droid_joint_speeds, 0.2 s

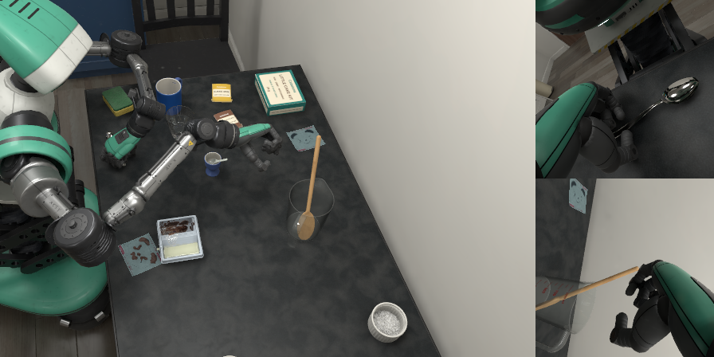R joints -32 113 74 105 62 -54 -15, 697 -332 248, 59 -56 -58, 71 71 4, 16, tips 17 25 106, 17 69 108, 7 43 74, -10 40 66, -21 39 60. L joints 96 17 -79 109 111 -92 -75, 329 -51 -4, 0 0 -100, 98 22 0, 8, tips 18 -31 106, 18 -63 107, 6 -43 74, -10 -40 66, -21 -39 59. Torso joints 60. Camera 356 -1050 1214, 25 55 -79, 95 -28 11

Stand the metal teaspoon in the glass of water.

[0.00, 0.01, 0.00, -0.01, 0.00, 0.00, 0.00, 0.84, 0.000, 0.000, 0.000, 0.000, 0.000, 0.000, 0.000, 0.000, 0.000, 0.000, 0.000, 0.000, 0.000, 0.000, 0.000, -0.03, 0.02, -0.02, 0.00, -0.03, 0.01, -0.03, 0.89, 0.000, 0.000, 0.000, 0.000, 0.000, 0.000, 0.000, 0.000, 0.000, 0.000, 0.000, 0.000, 0.000, 0.000, 0.000, 0.000]
